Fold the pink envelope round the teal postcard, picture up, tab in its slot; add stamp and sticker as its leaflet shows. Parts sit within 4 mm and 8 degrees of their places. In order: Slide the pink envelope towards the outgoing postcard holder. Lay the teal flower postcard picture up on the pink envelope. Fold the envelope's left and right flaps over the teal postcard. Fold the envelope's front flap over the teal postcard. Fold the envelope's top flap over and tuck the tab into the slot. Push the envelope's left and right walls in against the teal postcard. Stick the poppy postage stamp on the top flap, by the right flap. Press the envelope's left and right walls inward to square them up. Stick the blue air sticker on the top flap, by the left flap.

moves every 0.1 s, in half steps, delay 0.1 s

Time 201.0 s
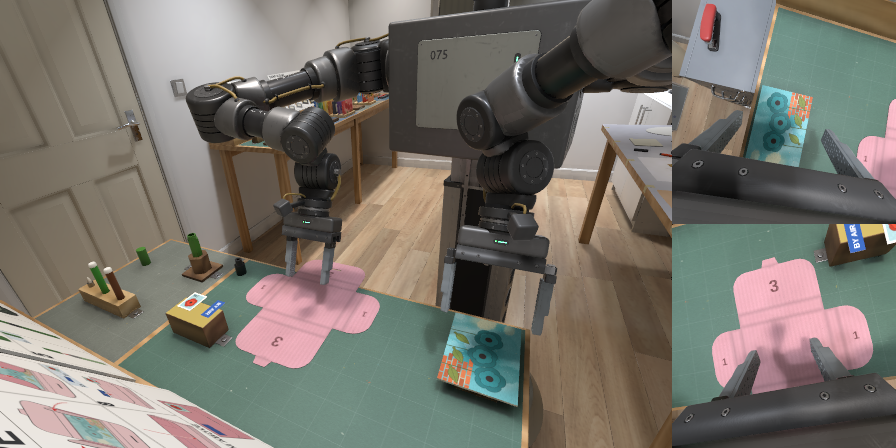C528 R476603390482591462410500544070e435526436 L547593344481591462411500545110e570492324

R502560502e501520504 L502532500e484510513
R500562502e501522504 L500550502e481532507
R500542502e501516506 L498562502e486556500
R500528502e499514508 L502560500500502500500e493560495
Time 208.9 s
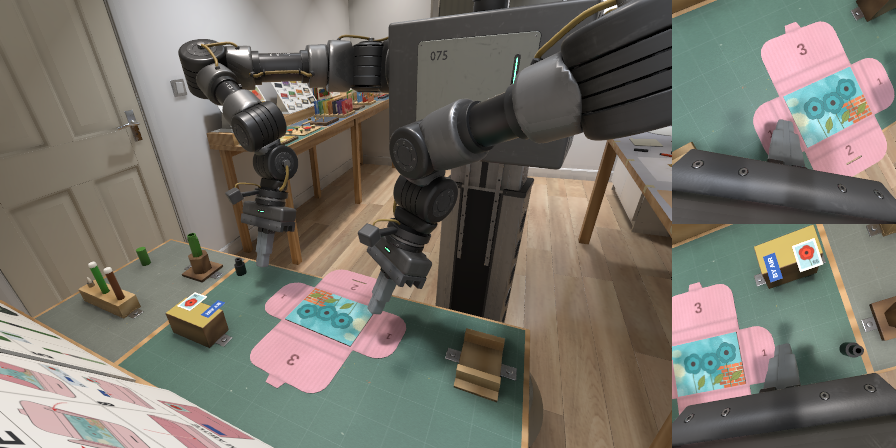C528 R452601401477591464415500553000e426506460 L509603363461590484461500592000e562509327

R501522492 L543506471498458498500
R501524492 L532512477500458498500
R501526494 L523516486500458500500
R499522492 L518520489500458500500e466496533
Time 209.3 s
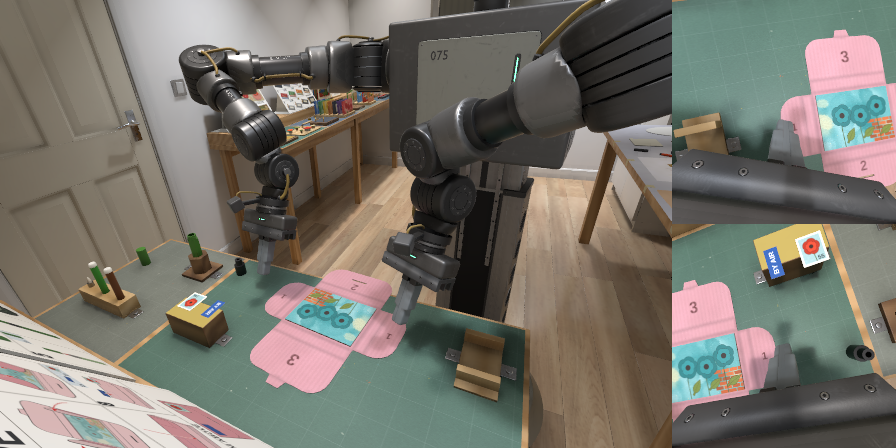C528 R452605399478591464415500553000e426509458 L518604357467591473437500577000e561507328

R499516492 L511522494498458500500e456488545
R501512496 L507522495498462500500e461500540
L502514498500476500500e478506523
L502506498500490498500e492502509
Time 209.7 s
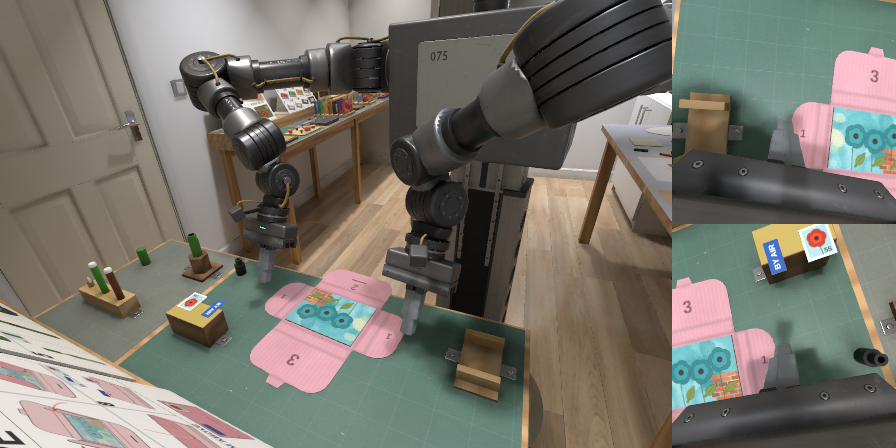C528 R452608398478591464415500553000e427512457 L520608355476590465418500557000e554507335

R502500498
L500498500500500500500
hold
hold
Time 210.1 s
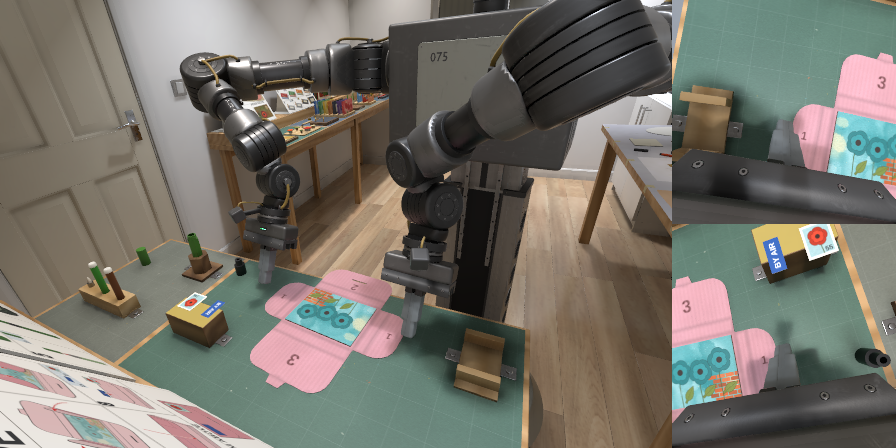C528 R452609397478591464415500553000e427512457 L521609355478591464415500553000e553507336

R502520500 L500520502
R504538499 L500540502
R504542499 L500544502
R505530497 L496530501
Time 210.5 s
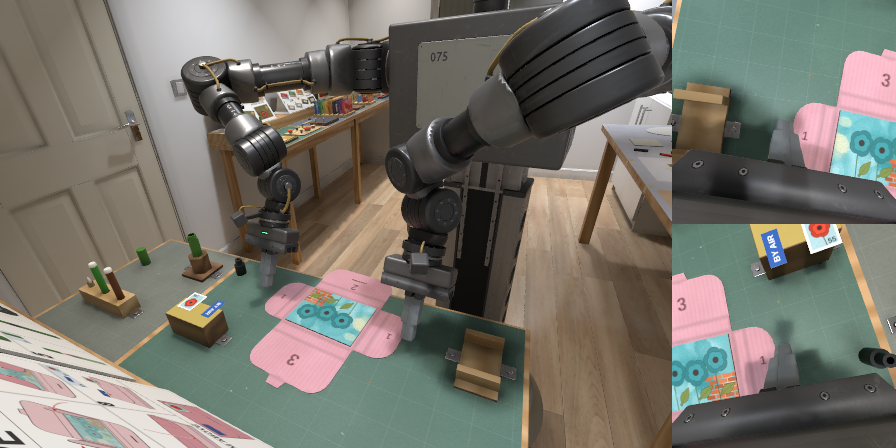C528 R452612398478591464415500553000e427515457 L521612355478591464415500553000e553511337

R507514497 L493514503
R509504497 L495504505
R509502495 L493502507
R507502493 L491502507
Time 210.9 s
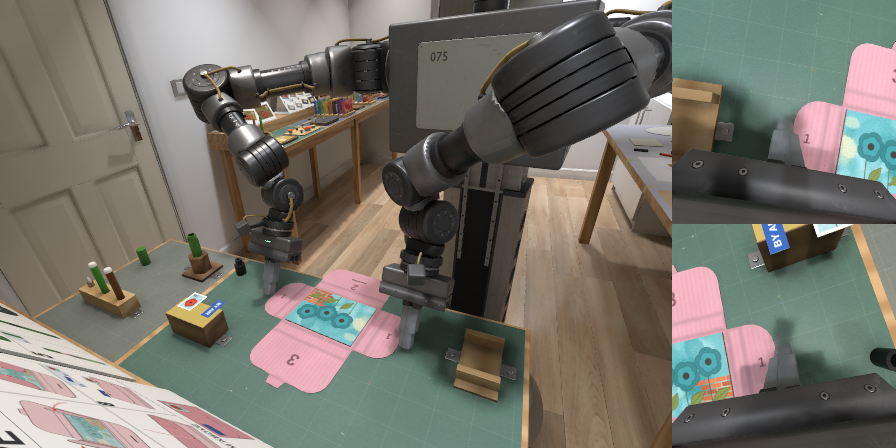C528 R453616397477591464415500553000e427518455 L520616356478590464415500553000e552514337

R505498495 L493498507
R503492496 L495492503
R505484497e499482496 L493484503
R507476495 L493476503
